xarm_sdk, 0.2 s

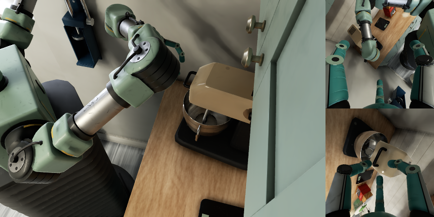R 524 -79 345, 55 -44 -71, 38 -62 68, 44, tips 0 -30 147, 26 15 147, -26 15 147. L 302 87 638, 22 -65 -73, -95 -30 -2, 142, tips 0 82 147, 71 -41 147, -71 -41 147. Camera 202 -584 971, 26 50 -82, 86 -50 -3
right.set_servo_cartesian([524.3, -78.7, 344.9, 136.2, -10.0, 40.9])
right.set_gripper_position(262)
right.move_thumb(0.0, -29.8, 146.6)
right.move_index(25.9, 14.9, 146.7)
right.move_middle(-25.9, 14.9, 146.7)
left.set_servo_cartesian([301.8, 86.7, 637.5, -178.3, -43.0, -73.6])
left.set_gripper_position(850)
left.move_thumb(0.0, 82.0, 146.6)
left.move_index(71.1, -41.0, 146.5)
left.move_middle(-71.1, -41.0, 146.5)

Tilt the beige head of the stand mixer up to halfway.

right.set_servo_cartesian([538.4, -74.4, 324.4, 130.4, -2.4, 36.5])
right.set_gripper_position(261)
right.move_index(26.2, 14.7, 146.9)
right.move_middle(-26.2, 14.7, 146.9)
left.set_servo_cartesian([301.6, 86.8, 637.5, -178.3, -43.0, -73.6])
